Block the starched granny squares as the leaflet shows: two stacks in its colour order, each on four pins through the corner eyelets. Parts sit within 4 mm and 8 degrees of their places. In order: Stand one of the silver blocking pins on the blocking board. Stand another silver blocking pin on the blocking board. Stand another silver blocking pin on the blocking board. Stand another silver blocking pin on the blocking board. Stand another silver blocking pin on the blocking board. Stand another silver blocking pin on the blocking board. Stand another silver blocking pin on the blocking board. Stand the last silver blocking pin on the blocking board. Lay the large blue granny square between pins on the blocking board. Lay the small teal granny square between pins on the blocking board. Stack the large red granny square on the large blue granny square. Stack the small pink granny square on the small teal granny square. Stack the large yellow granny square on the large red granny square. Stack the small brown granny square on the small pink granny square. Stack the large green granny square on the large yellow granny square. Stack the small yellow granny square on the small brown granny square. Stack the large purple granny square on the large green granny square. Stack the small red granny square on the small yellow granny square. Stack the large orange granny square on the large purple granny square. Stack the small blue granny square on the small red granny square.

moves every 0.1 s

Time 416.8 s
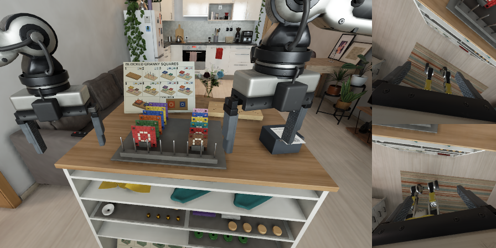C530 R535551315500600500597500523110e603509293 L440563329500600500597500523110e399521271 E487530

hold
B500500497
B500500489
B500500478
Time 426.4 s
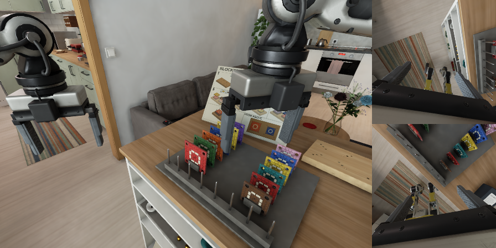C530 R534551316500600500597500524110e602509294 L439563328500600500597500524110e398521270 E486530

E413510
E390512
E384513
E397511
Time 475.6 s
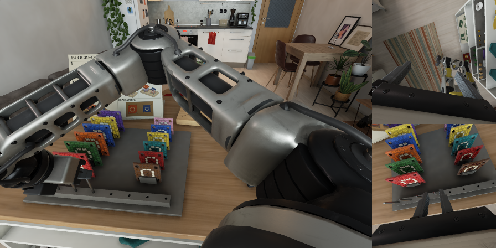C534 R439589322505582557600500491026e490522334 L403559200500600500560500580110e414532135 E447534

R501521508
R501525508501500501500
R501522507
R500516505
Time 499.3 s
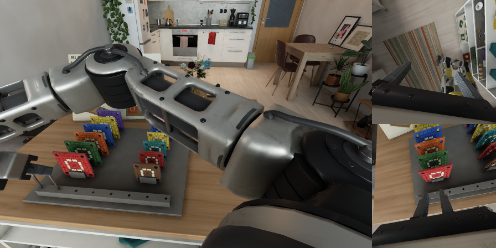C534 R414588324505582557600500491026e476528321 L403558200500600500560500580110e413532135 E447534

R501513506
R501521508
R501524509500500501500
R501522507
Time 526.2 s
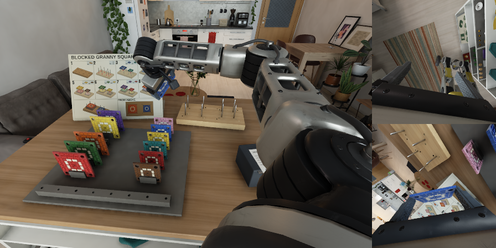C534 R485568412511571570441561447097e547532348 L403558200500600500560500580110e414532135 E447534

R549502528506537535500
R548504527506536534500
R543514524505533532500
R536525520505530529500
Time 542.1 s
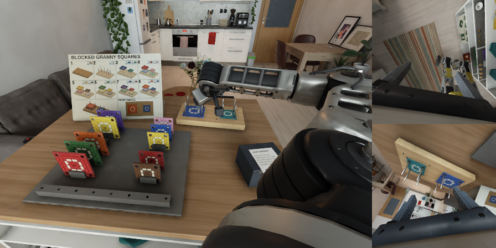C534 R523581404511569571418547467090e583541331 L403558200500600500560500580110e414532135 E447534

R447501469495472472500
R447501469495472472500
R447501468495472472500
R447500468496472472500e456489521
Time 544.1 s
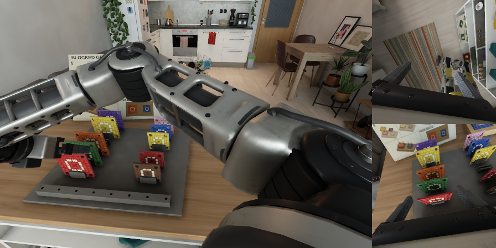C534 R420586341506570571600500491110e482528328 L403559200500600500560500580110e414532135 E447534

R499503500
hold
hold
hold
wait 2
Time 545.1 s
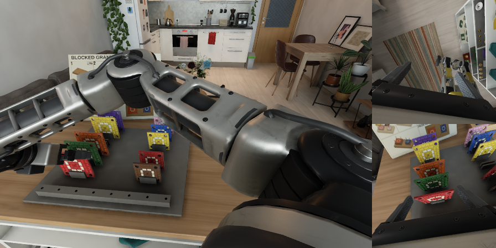C534 R420590341507571570600500490110e481531328 L403559200500600500560500580110e414532135 E447534

R500516500500500500500
R500512500
R500507500
R500503500
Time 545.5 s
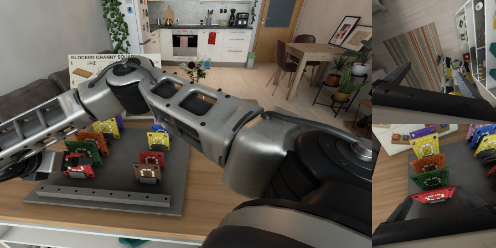C534 R420596341507571570600500490110e480534327 L403559200500600500560500580110e414532135 E447534

hold
R500500500500500500460
R500500500500500500460
R500500500500500500460
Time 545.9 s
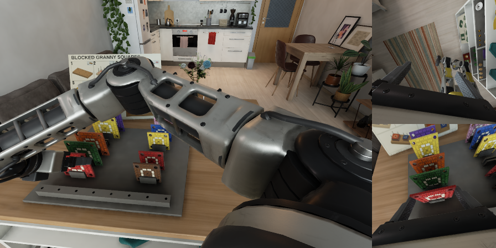C534 R420596341507571570600500490097e480534327 L403559200500600500560500580110e414532135 E447534

R500500500500500500490
R500499500500500500490
R500499500500500500490
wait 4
R500493500
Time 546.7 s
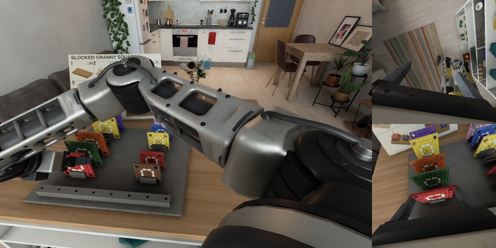C534 R420596341507571570600500490097e480534327 L403559200500600500560500580110e414532135 E447534

R500484500
R500471500
R501460500
R503452502500502502500
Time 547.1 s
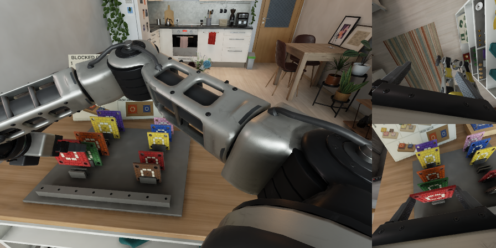C534 R420581341507571570600500490097e482527328 L403559200500600500560500580110e414532135 E447534

R508451507501506505500
R520460519501514512500
R532473531502521520500e535480521
R540487538503527526500e543484524
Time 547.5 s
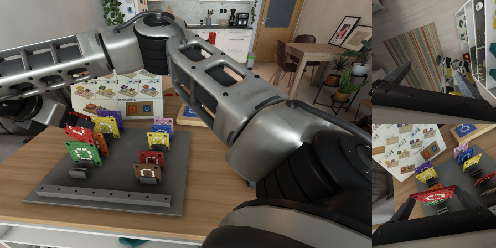C534 R431566351507571570591524467097e492518334 L403559200500600500560500580110e414532135 E447534

R544496540503530529500e546495525
R545500542503531530500
R545500543503532530500
R545500542504532530500
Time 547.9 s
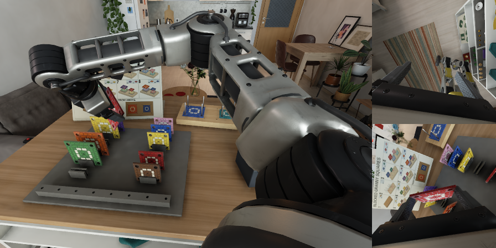C534 R450565370508571570547559435097e514518344 L403559200500600500560500580110e414532135 E447534

R545500541504532530500
R544500541504531530500
R544500542504531529500
R545500542504532529500
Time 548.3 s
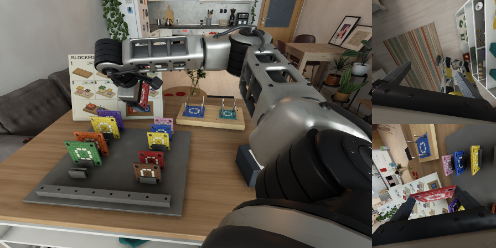C534 R468566386509571570491571430097e535524348 L403559200500600500560500580110e414532135 E447534

R545500542504532530500
R545500542505531530500
R545500542505531530500
R545500542505531530500
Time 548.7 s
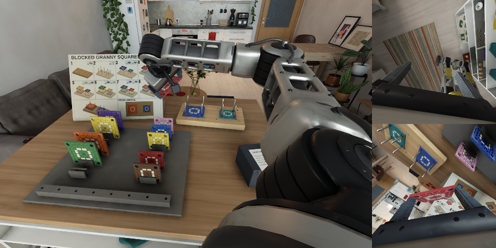C534 R487566404510571570432556453097e551531347 L403559200500600500560500580110e414532135 E447534

R544500541505531530500
R543504539505531529500
R540510537505529527500
R530522528504524523500
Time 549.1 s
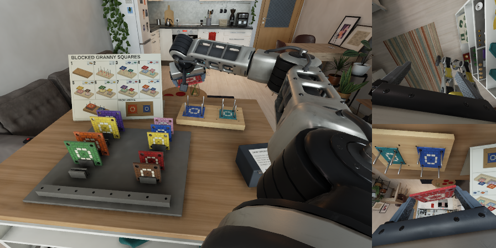C534 R508569423512571570401515501097e561535345 L403559200500600500560500580110e414532135 E447534

R519533518503518518500
R509539509502511511500
R503540502501506505500
R500531499501503502500
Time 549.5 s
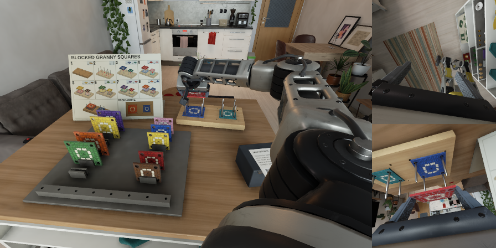C534 R512585427512571570401501517097e562538344 L403559200500600500560500580110e414532135 E447534

R499520499
R499510499
hold
hold
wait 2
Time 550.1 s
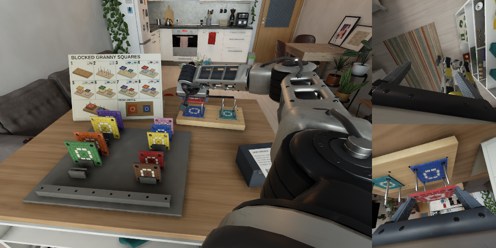C534 R512589426512570570401500517097e561539344 L403559200500600500560500580110e414532135 E447534

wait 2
R500502501
R499503501
R499506501e498498501
R500507500e498498502
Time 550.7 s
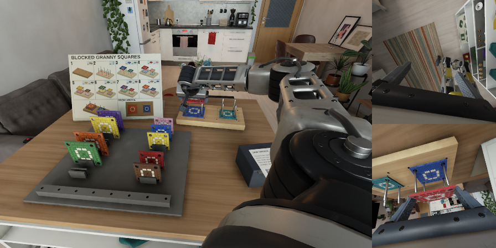C534 R511591427512570570401500517097e561539345 L403559200500600500560500580110e414532135 E447534

R500508500e499500501
R500509500e499502501
R500511500e498501501
R500515500
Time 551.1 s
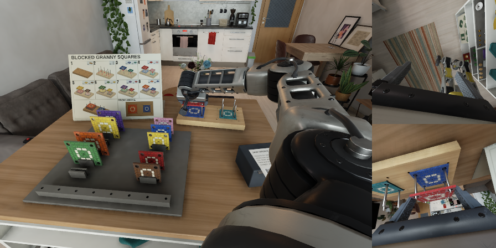C534 R511595427512570570401500517097e560539345 L403559200500600500560500580110e414532135 E447534

R500517500
R500517500
R500517500
R500516500
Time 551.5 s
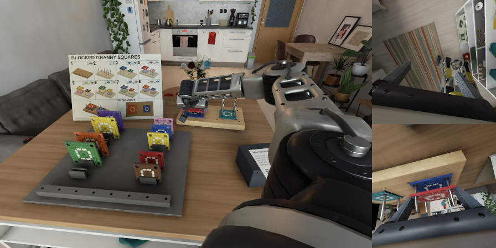C534 R511602427512570570401500517097e558541346 L403559200500600500560500580110e414532135 E447534

R501511500
R500506500
hold
hold
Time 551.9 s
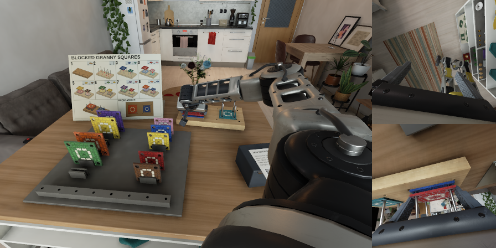C534 R511606427512570570401500517097e557542346 L403559200500600500560500580110e414532135 E447534

hold
R500500500501500500513
hold
R500500500500500500500
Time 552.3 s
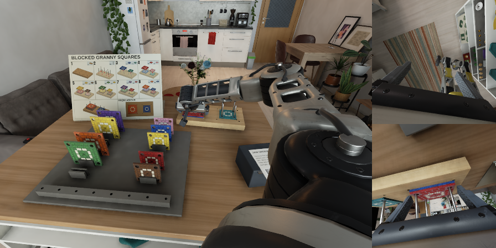C534 R511606427512570571401500517110e557542346 L403559200500600500560500580110e414532135 E447534

hold
hold
hold
R500493499
R500485498
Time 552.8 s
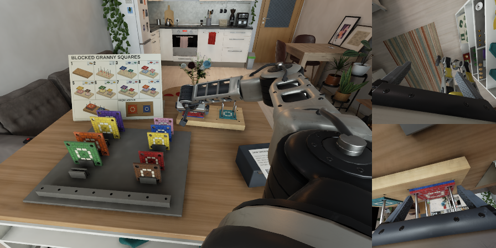C534 R511605427512570570401500517110e558541346 L403559200500600500560500580110e414532135 E447534

R499473496
R498465494499498498500
R493468491498487488500
R489479488496476476500
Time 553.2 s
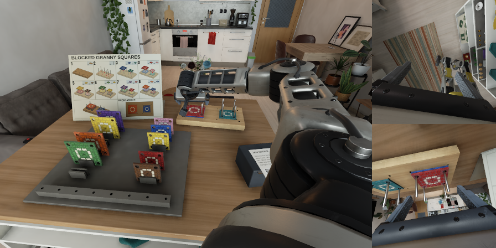C534 R510592424511570570401508508110e561539345 L403559200500600500560500580110e414532135 E447534

R487488487495470470500
R487493487495467468500
R487496487495466467500
R486498487495465466480e495495502 Le501500500
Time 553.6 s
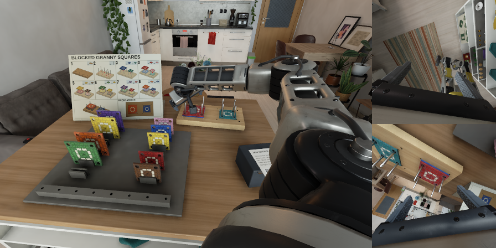C534 R504588418511570571423550462110e561538345 L403559200500600500560500580110e414532135 E447534

R486500487495465466500
R486500487495466467500
R486501487495466467500
R486502487495466467500
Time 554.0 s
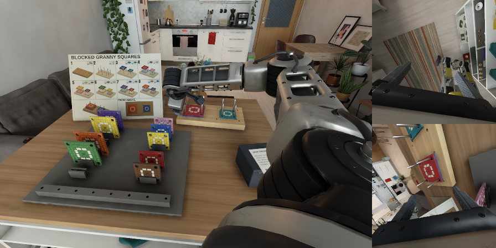C534 R498587412509570571485571431090e558536346 L403558200500600500560500580110e414532135 E447534

R486502487495466467500
R486502487496466467500
R486502487496466467500e491492502
R486502488496466467500e489493503
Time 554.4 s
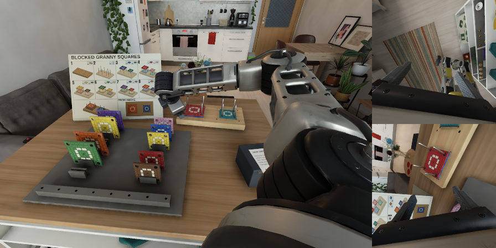C534 R492588407508570571554556437090e555534347 L403558200500600500560500580110e414532135 E447534

R485501487496465467500e491494502
R486503486496466467500
R484503485497468469500
R483504484497471472500
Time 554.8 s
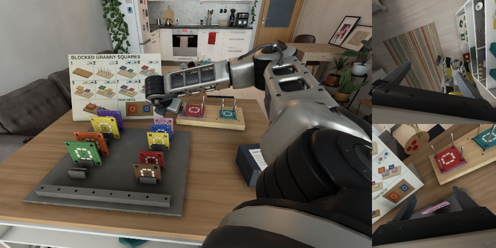C534 R485589401507570571596515476090e550532348 L403558200500600500560500580110e414532135 E447534

R485504486498482483500
R489504490
R494504494
hold
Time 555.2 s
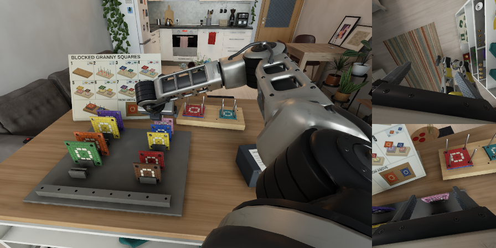C534 R480591396506571570600500491090e545531349 L403558200500600500560500580110e414532135 E447534

R500500500
R501499501500500500500
hold
R500500500
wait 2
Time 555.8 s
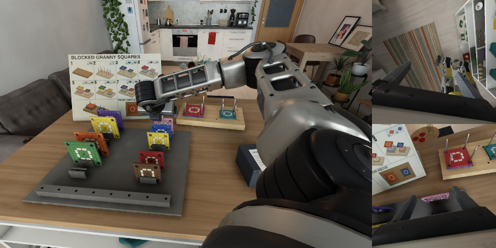C534 R480591396506571570600500491090e545531349 L403558200500600500560500580110e414532135 E447534

hold
R500506500
R500512499
R500517500
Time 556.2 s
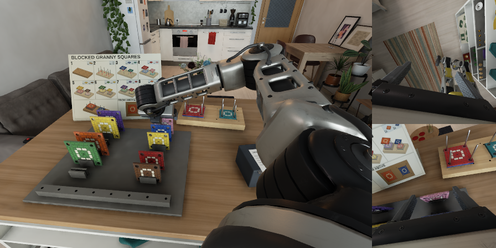C534 R480594396506571570600500491090e545532349 L403558200500600500560500580110e414532135 E447534

R499518500
R499517500
R500513500
R501507500
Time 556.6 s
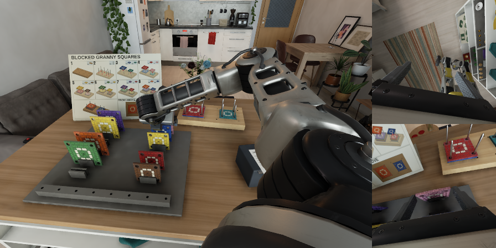C534 R480601396506571570600500491090e543534349 L403558200500600500560500580110e414532135 E447534

hold
hold
R500500500500500500460
R500500500500500500460
